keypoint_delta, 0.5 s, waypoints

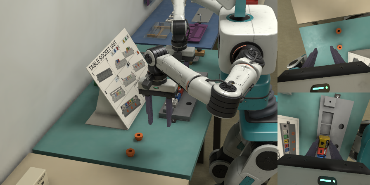R 127 908 1676, 0 100 0, 95 0 -32, 44. L 21 842 1264, 0 100 0, -95 0 32, 57. Base. Camera 965, -3 49 87, 100 7 0

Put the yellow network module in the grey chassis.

R500511500509499497490500503 B500500500
